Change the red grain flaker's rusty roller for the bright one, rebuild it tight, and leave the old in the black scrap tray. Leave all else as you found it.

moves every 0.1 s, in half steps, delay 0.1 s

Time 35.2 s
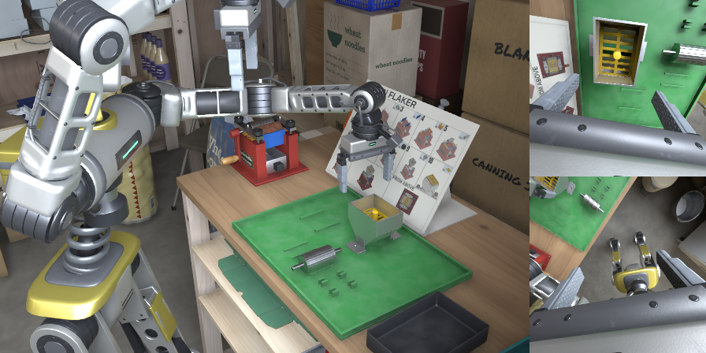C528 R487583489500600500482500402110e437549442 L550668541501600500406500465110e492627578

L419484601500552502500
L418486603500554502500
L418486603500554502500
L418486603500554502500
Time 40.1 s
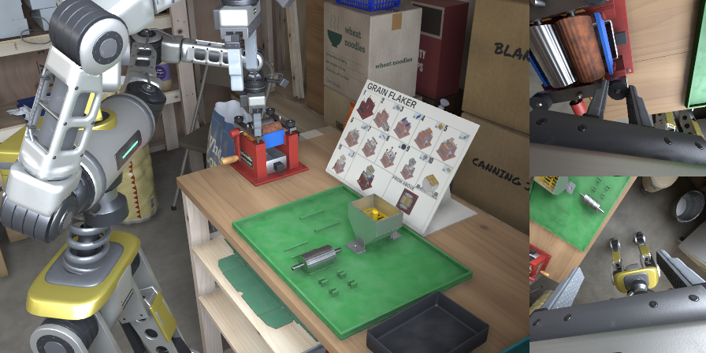C528 R487583489500600500482500402110e436549442 L487669622500600500520500402028e416602620

L502500502502382500500e500498500
L502500502502382500500
L502500502502384500500
L502500502502384500500
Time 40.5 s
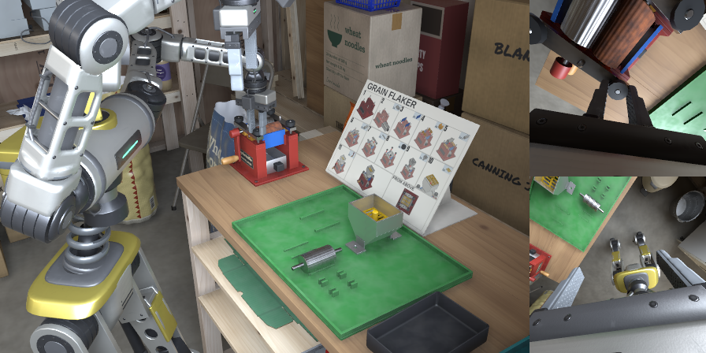C528 R487583489500600500482500402110e436548442 L487669622500600500587500451028e416601620

L502500502500384500500e502500500
L502500502500384500500
L502500502500382500500
L500500502500382500500
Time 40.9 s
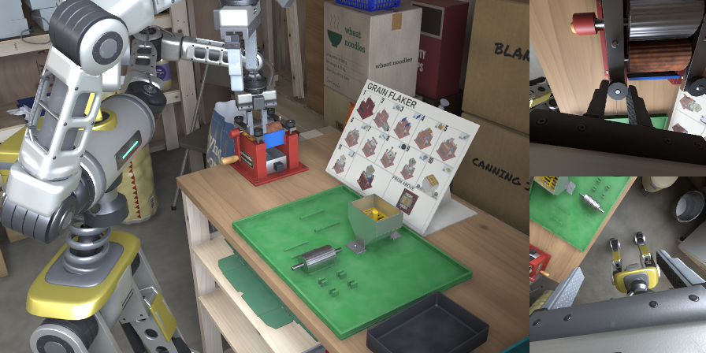C528 R487583489500600500482500402110e436549442 L487669622500600500594500533028e416600620

L500500502500384500500e502498500
L500500502500392500500
L500500502500430500500
hold
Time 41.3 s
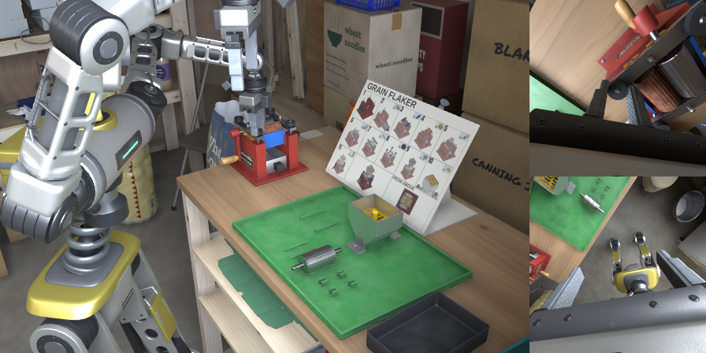C528 R487583489500600500482500402110e437549442 L487669622500600500538500592028e416598620

L500500502500496500500
hold
L500500502500500500510
L500500500500500500509
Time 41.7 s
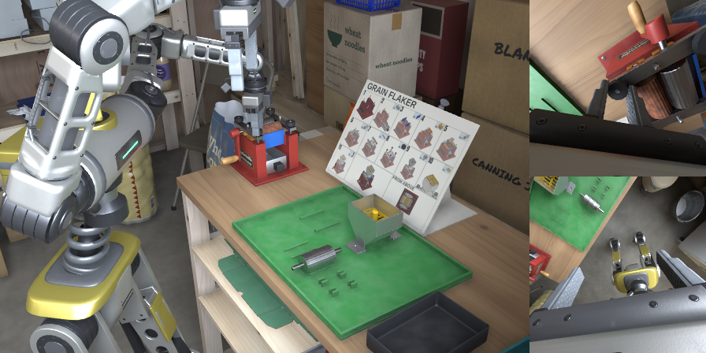C528 R487583489500600500482500402110e437549442 L487669622500600500527500596028e417598619

L500500500
hold
L500500500500508500500
L500500500500550500500
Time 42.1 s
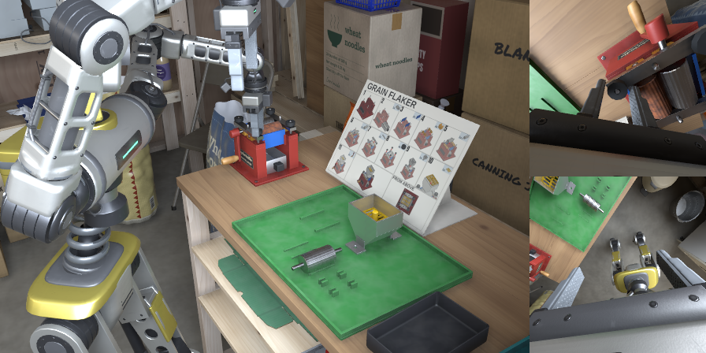C528 R487583489500600500482500402110e437549442 L487669622500600500527500596037e417598619

L500500500500596500500
L500500500500618500500e498510502
L500500500500620500500
L500500500500620500500
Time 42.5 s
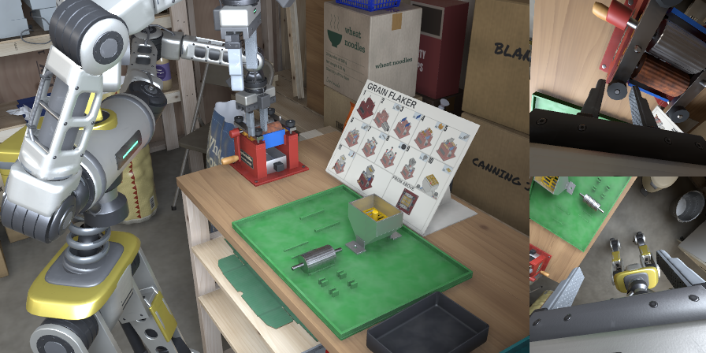C528 R487583489500600500482500402110e436549442 L487669622500600500582500557037e416599620

L500500500502622500500
L500500500502622500500e500512502
L500500500500622500500
L500500500500622500500
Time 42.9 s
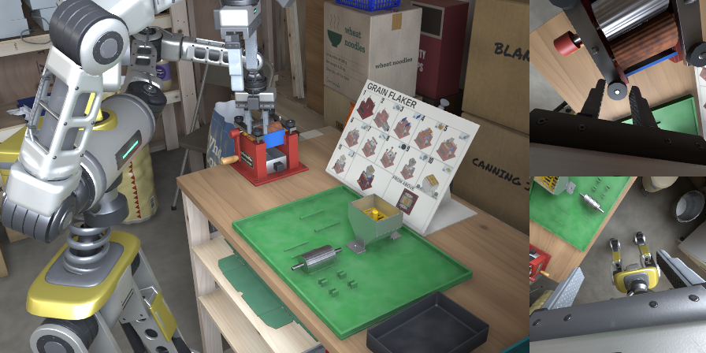C528 R487583489500600500482500402110e436549442 L487669622500600500596500472037e416600620

L500500500500620500500
L500500500502620500500
L500500500500622500500e498510502
L500500500500622500500
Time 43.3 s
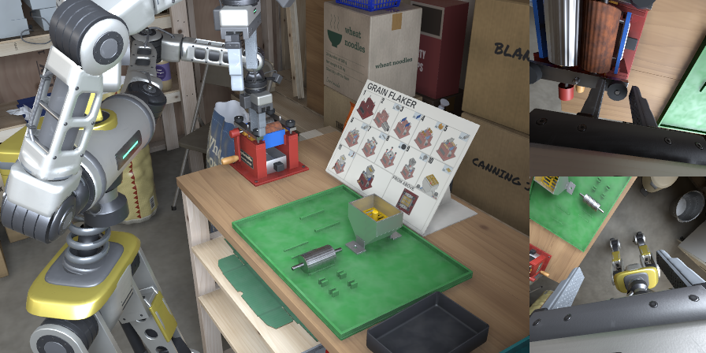C528 R487583489500600500482500402110e437549442 L487669622500600500539500408037e416601620

L500500500500622500500
L500502500502622500500
L500500500500620500500e496506501
L500500500500620500500
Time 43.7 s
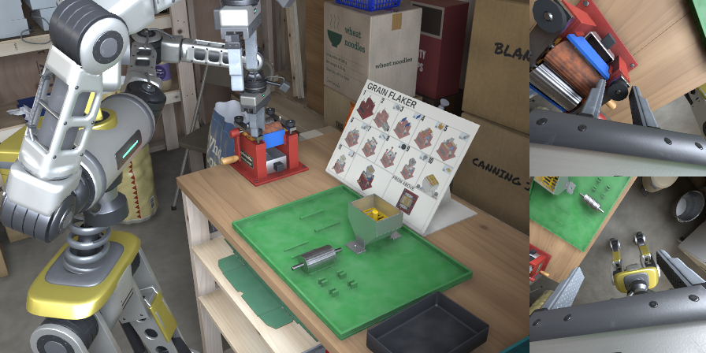C528 R487583489500600500482500402110e436548442 L487669622500600500452501412037e416602620

L500500500500622500500
L500500500502622500500e502510502
L500500500500622500500
L500500500500622502500
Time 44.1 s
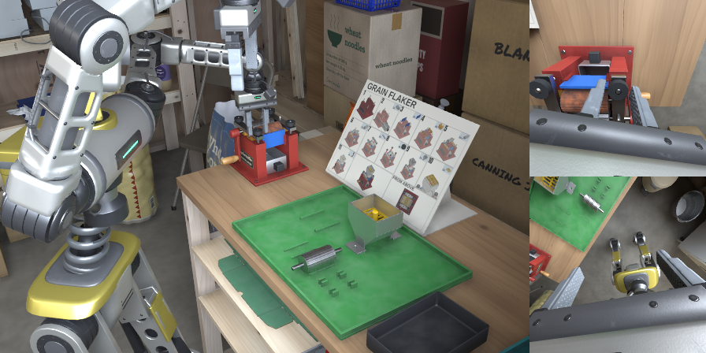C528 R487583489500600500482500402110e436549442 L487669622501600500402501483037e415604620

L500500500500620502500
L500500500500620500500
L500500500500622500500e496508501
L500500500500622500500
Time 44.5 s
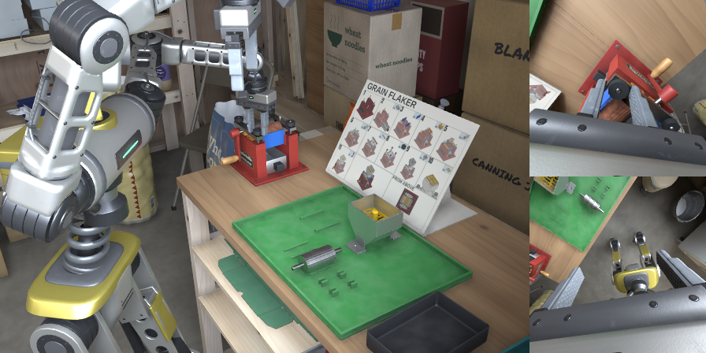C528 R487583489500600500482500402110e436548442 L487669622500600500425500566037e416604621

L502500500500614500500
L500500500500572500500
hold
hold
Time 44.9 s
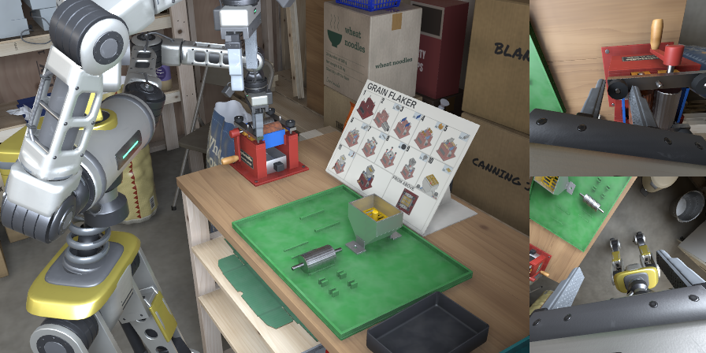C528 R487583489500600500482500402110e436549442 L487669622500600500480500598037e415605621

hold
L500500500500500500463
hold
hold
hold
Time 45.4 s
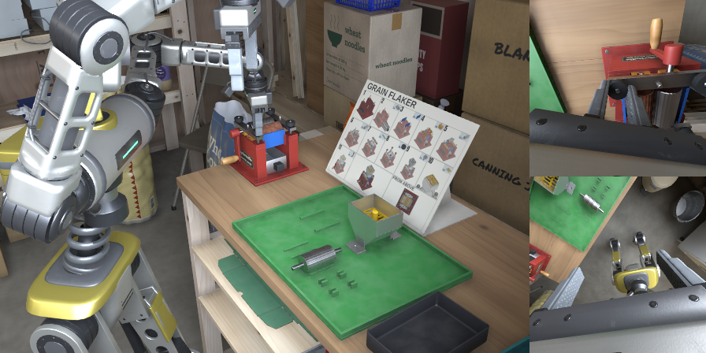C528 R487583489500600500482500402110e437549442 L487669622500600500481500598026e415605621

L500500500500472500500
L500500500500426500500e500502500
L500500500500392500500
L500500500500380500500
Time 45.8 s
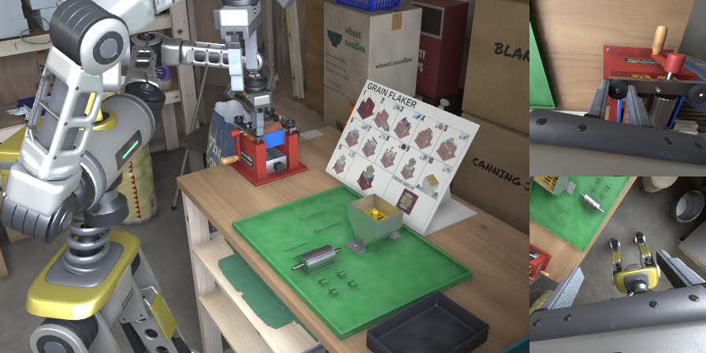C528 R487583489500600500482500402110e436549442 L487669622500600500457500590026e415605621

L500500500500378500500
L500500500500378500500e500498500
L500500500500380500500
L502500500500380500500
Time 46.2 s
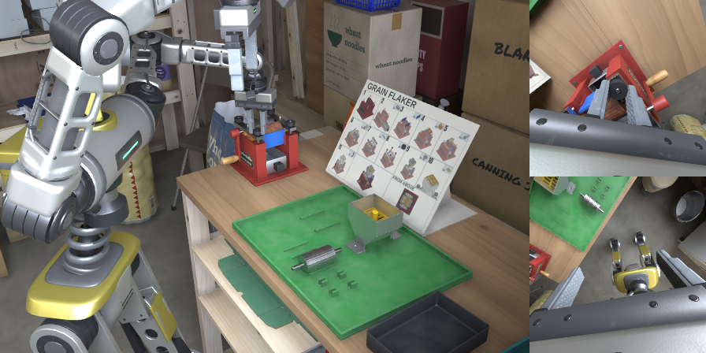C528 R487583489500600500482500402110e437549442 L487669622500600500403500523026e415604620

L502500500500378500500e500500500
L502500500500378500500
L502500500500378498500
L502500500500378498500
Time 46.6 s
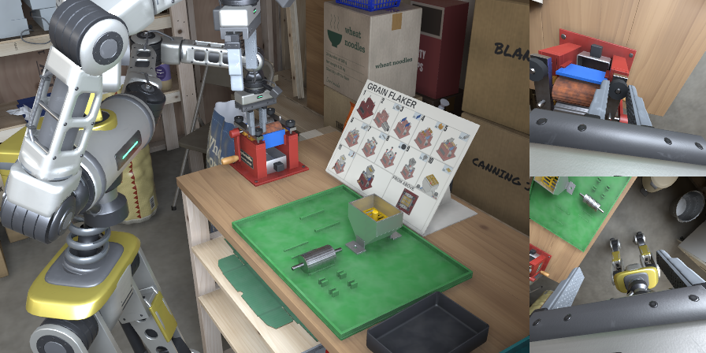C528 R487583489500600500482500402110e436549442 L487669622500600500421500439026e416603620

L502500500500378500500e498500500
L504500499500378498500
L504500499500378498500
L504500501500380498500
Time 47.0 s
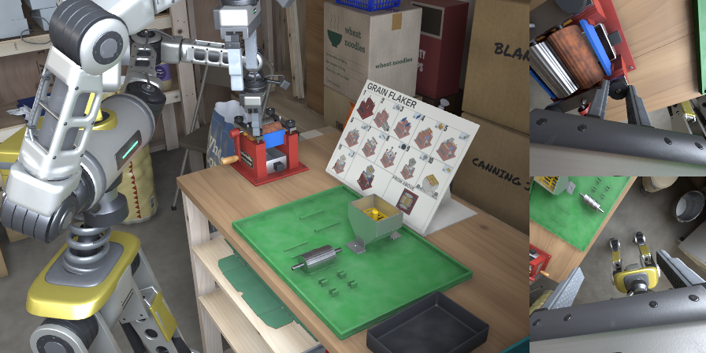C528 R487583489500600500482500402110e436549442 L487669622500600500498500400026e416602620

L504500501500380498500e502498500
L502500502500378498500
L502500502500378498500
L502500502500378500500e502496500
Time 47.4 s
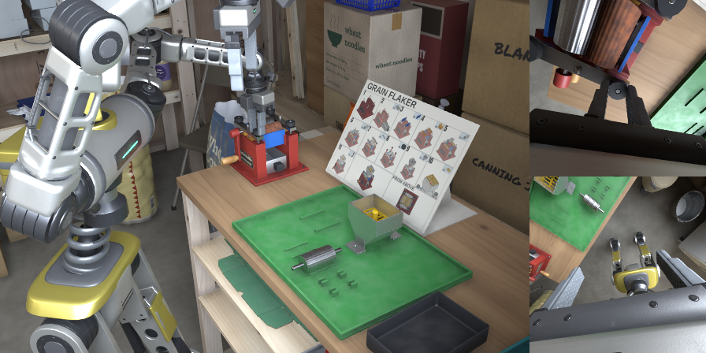C528 R487583489500600500482500402110e436549442 L487669622500600500576500435026e416601620

L502500502500378500500
L502500502502378500500
L502500502500378500500e498494498
L500500502500378500500
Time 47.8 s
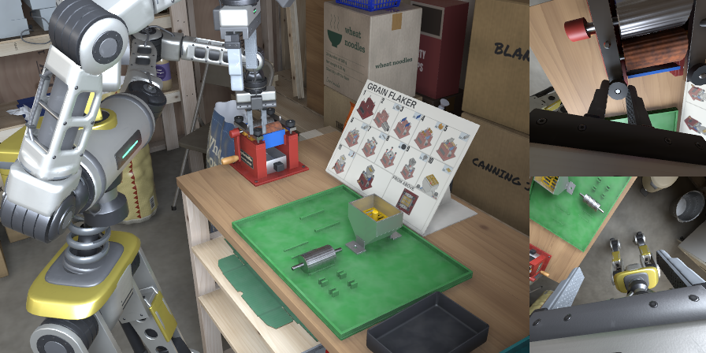C528 R487583489500600500482500402110e436548442 L487669622500600500598500519026e416600620

L500500502500378500500
L500500502500378500500e498492498
L500500502500406500500
L500500502500452500500
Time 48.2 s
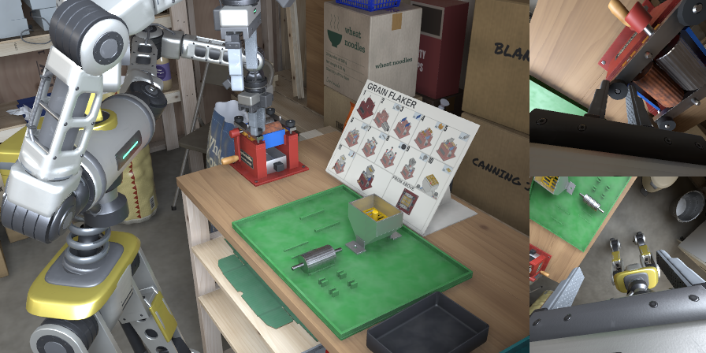C528 R487583489500600500482500402110e436549442 L487669622500600500546500589026e417598619

hold
hold
hold
L500500502502500500511
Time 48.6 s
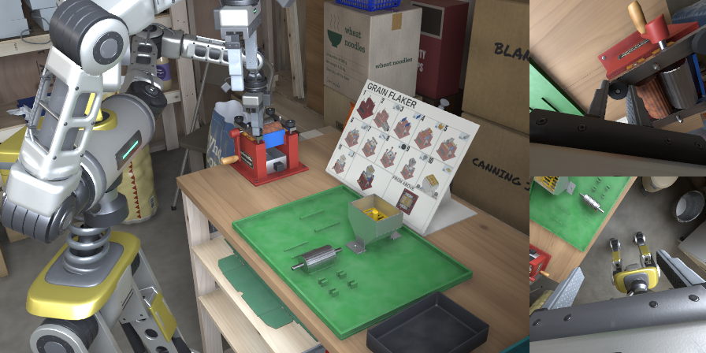C528 R487583489500600500482500402110e437549442 L487669622500600500526500596026e417598619

hold
hold
L500500498
L500500498498528500500
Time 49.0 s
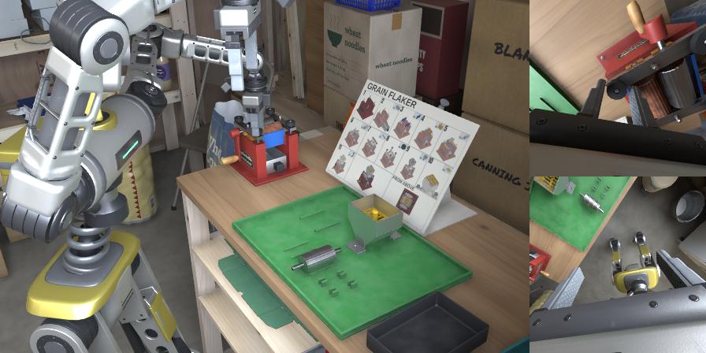C528 R487583489500600500482500402110e436549442 L487669622500600501526499596037e417598619

L500500500500576500500
L500500500500608500500e496512503
L500500500500620500500
L500500500500622500500
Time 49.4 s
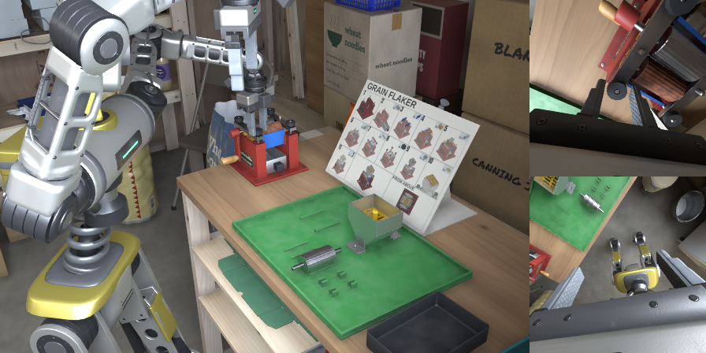C528 R487583489500600500482500402110e437549442 L487669622500600500575500567037e416599620

L498500500500622500500
L500500500500620500500e498510502
L500500500502620500500
L502500500502622500500
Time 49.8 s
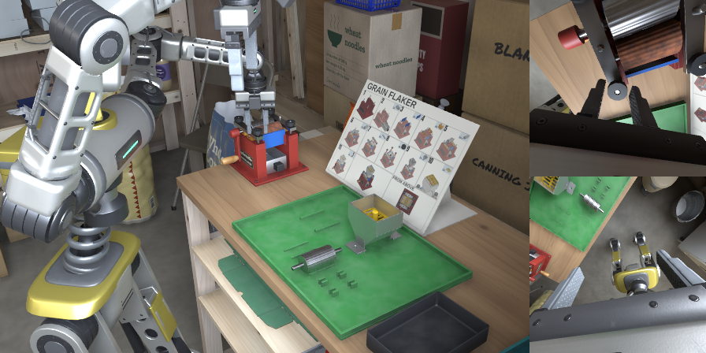C528 R487583489500600500482500402110e436549442 L487669622500600500599500484037e416600620

L500500500502622502500
L500500500500622500500e500512502
L500500500500622500500
L500500500500622500500
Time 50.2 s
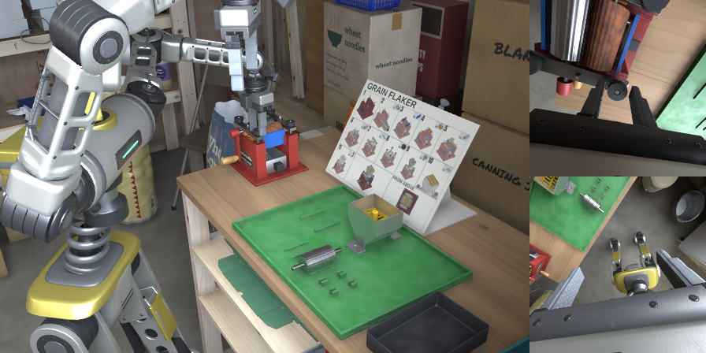C528 R487583489500600500482500402110e436548442 L487669622500600500548500413037e416601620

L500500500500622500500
L500500500500620500500
L500500500500620500500e496506501
L500500500500622500500
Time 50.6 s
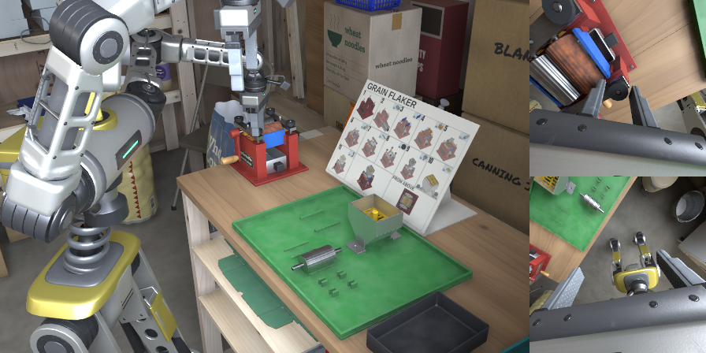C528 R487583489500600500482500402110e436549442 L487669622500600500462500407037e416602620

L500500500500622500500
L500500500502622500500e502510502
L500500500502622500500
L500500500500622500500
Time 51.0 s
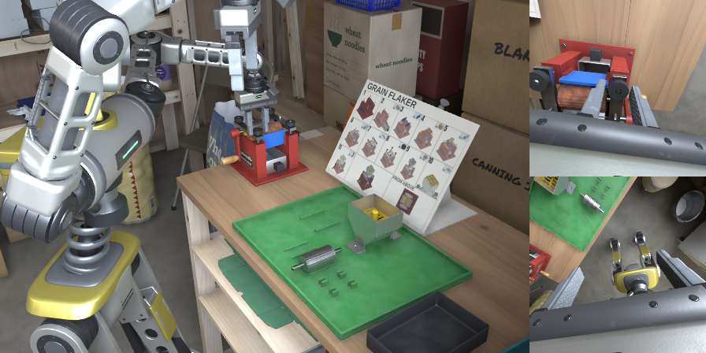C528 R487583489500600500482500402110e437549442 L487669622501600500404501472037e415603620

L500500500500620502500
L500500500500620502500
L500500500500622500500e498506500
L500500500500622500500
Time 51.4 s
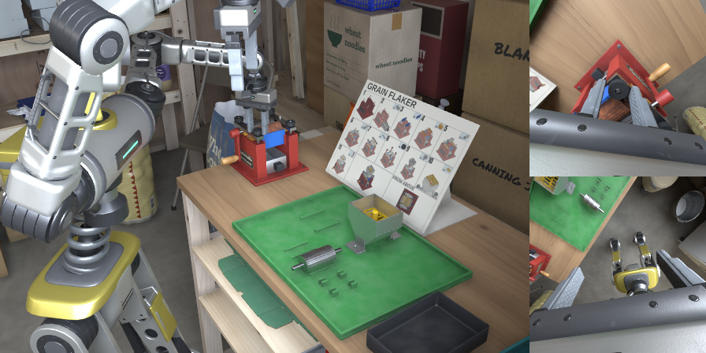C528 R487583489500600500482500402110e436549442 L487669622500600500418500557037e416604621

L500500500500622500500
L500500500500594500500
L500500500500546500500
hold
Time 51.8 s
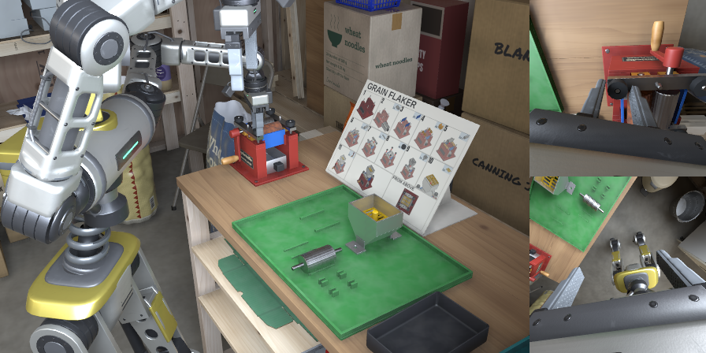C528 R487583489500600500482500402110e437549442 L487669622500600500479500598037e415604621

hold
L500500500500500500463
Le500510502
L500500500
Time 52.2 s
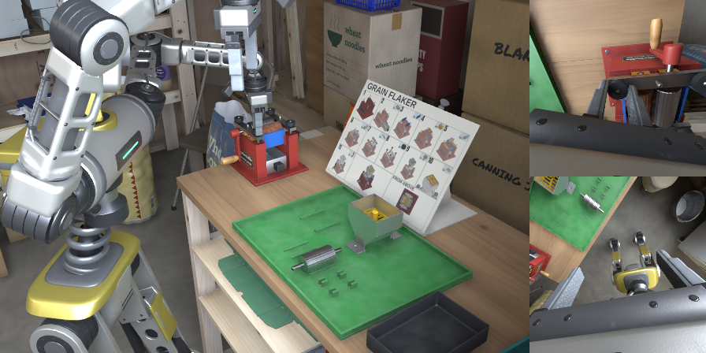C528 R487583489500600500482500402110e437549442 L487669622500600500481500598028e415604621

hold
L500500500500492500500
L500500500500450500500
L500500500500406500500
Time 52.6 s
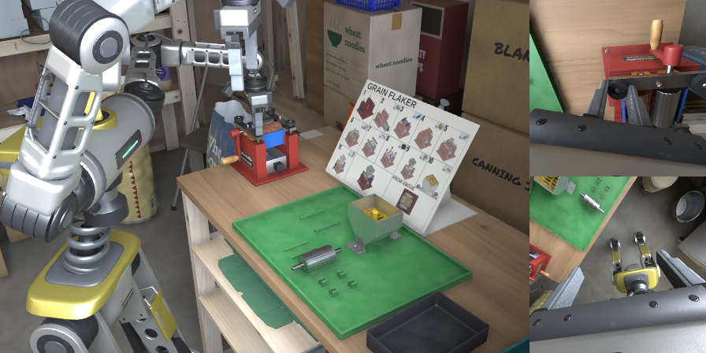C528 R487583489500600500482500402110e436548442 L487669622500600500475500597028e415606621

L500500500500384500500
L500500500500378500500
L500500500500378500500e500500500
L500500500500378500500
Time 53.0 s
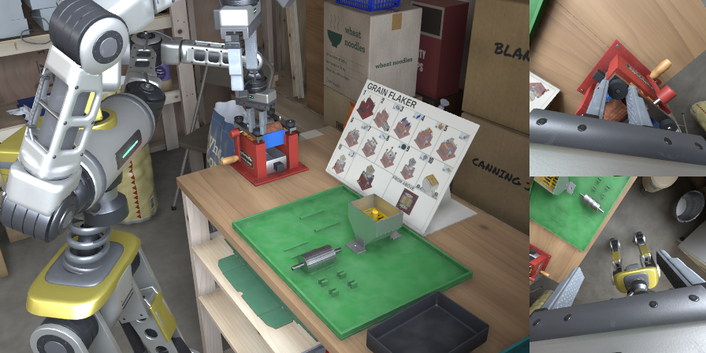C528 R487583489500600500482500402110e436548442 L487669622500600500411500545028e415604621

L502500500500378500500
L502500500500378500500
L502500500500378500500e500500500
L502500500500378498500
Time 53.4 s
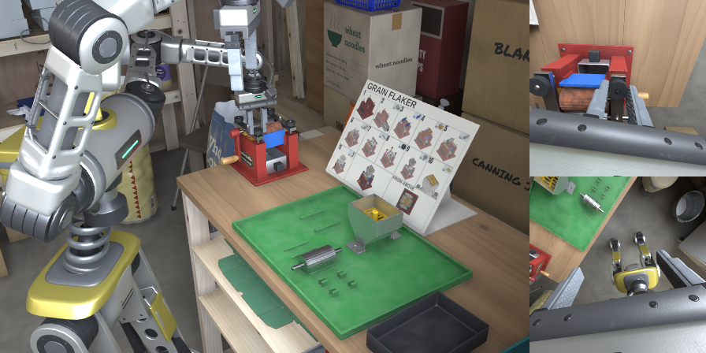C528 R487583489500600500482500402110e436548442 L487668622500600500409500458028e416603620

L502500500500380498500
L502500500500380500500
L502500500500378498500e500500500
L502500500500378498500
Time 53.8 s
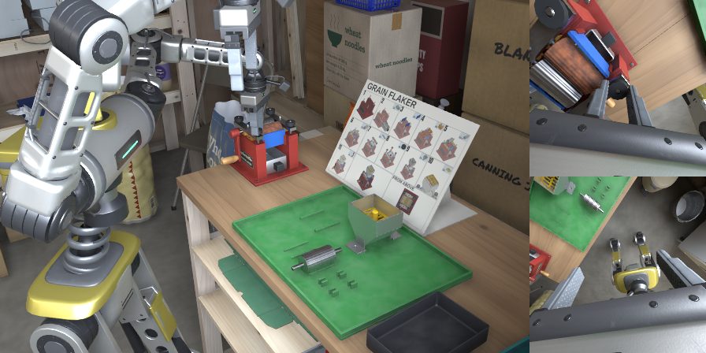C528 R487583489500600500482500402110e436549442 L487668622500600500475500403028e416602620

L504500501500378500500
L502500502500378500500
L502500502500378498500e502500500
L502500502500378498500
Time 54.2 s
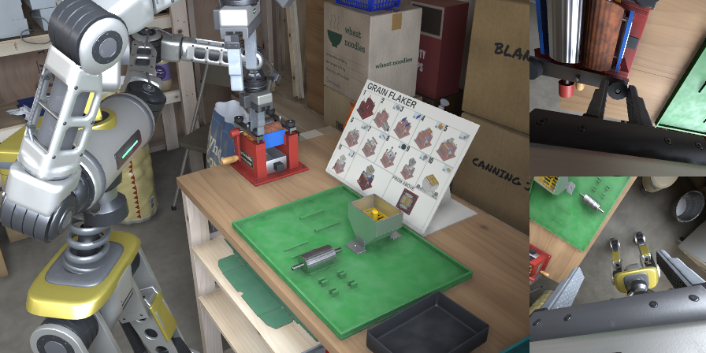C528 R487583489500600500482500402110e436548442 L487668622500600500560500420028e416601620

L502500502502378498500
L502500502502378500500
L502500502500378500500e502498500
L502500502500378498500
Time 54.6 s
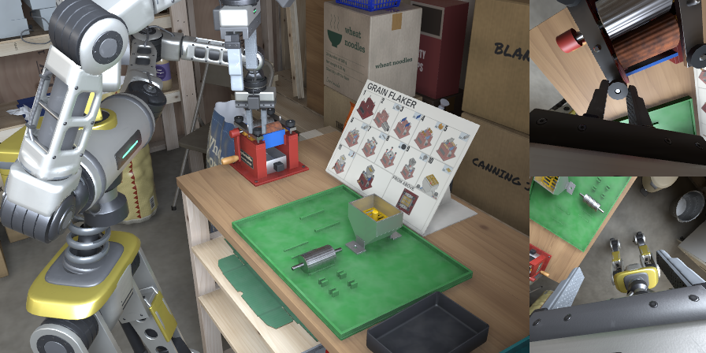C528 R487583489500600500482500402110e436549442 L487668622500600500600500497028e416600620

L500500502500378500500
L500500502500378500500
L500500502500378500500e500498500
L500500502500388500500
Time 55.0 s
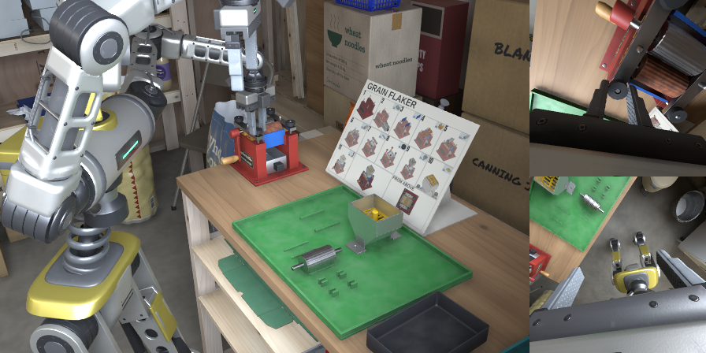C528 R487583489500600500482500402110e436549442 L487668622500600500564500577028e416598620

L500500502500428500500
hold
hold
L500500502502500500500
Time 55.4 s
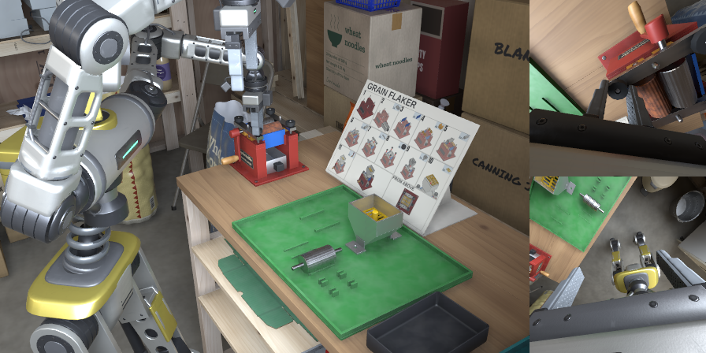C528 R487583489500600500482500402110e436549442 L487668622500600500527500596028e417598620

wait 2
L500500502500500500510
L500500502500500500509
L500500500
hold
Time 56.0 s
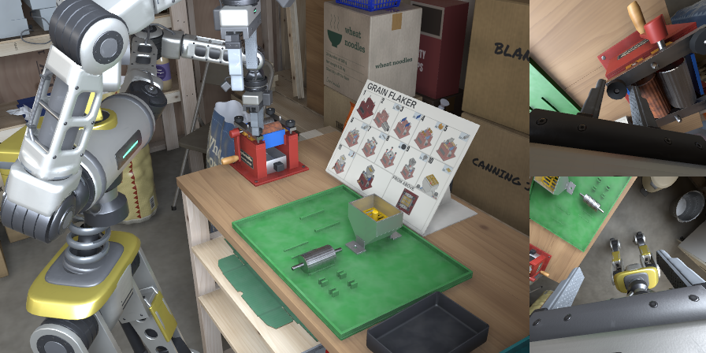C528 R487583489500600500482500402110e436549442 L487668623500600500526500596037e417598620

L500500498502508500500
L500500500500550500500
L500500500500594500500
L500500500500616500500e498512502
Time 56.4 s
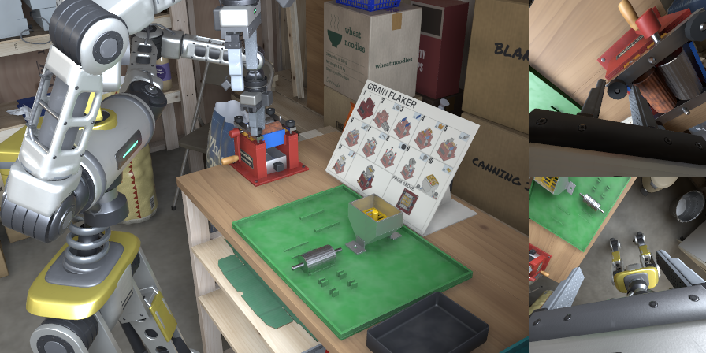C528 R487583489500600500482500402110e436549442 L487668622500600500549500587037e417598620

L500500500500622500500
L500500500500622500500
L500502500500622500500
L500500500500622500500
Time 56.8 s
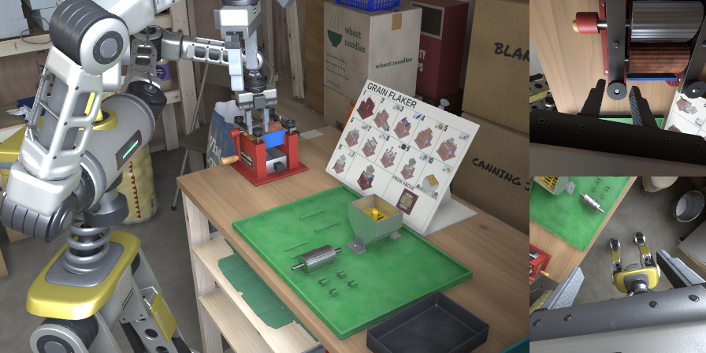C528 R487583489500600500482500402110e436549442 L487668622500600500599500517037e416600620

L500500500500622500500e500510502
L500500500502620500500
L500500500502620500500
L500500500500622500500
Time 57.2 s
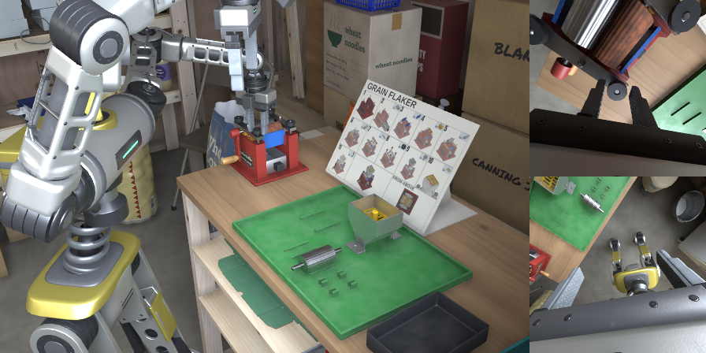C528 R487583489500600500482500402110e436549442 L487668622500600501575500434037e416601620

L500500500500622500500e500512502
L500500500500622500500
L500500500500622500500
L500500500500622500500
